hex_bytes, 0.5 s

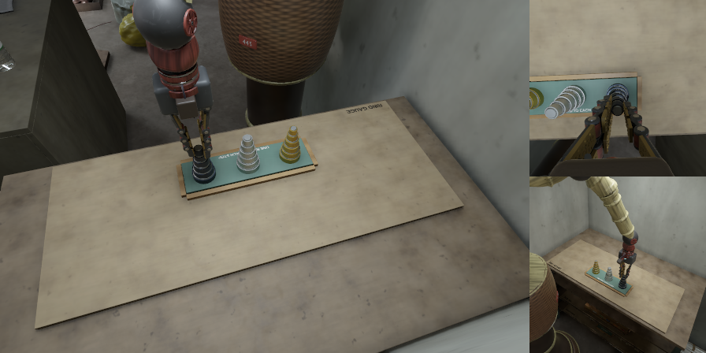R -131 503 417, 0 100 0, -96 0 -29, 19. Camera 635, 2 83 56, 100 -3 0

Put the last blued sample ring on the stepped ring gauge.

8008008008008008009CB
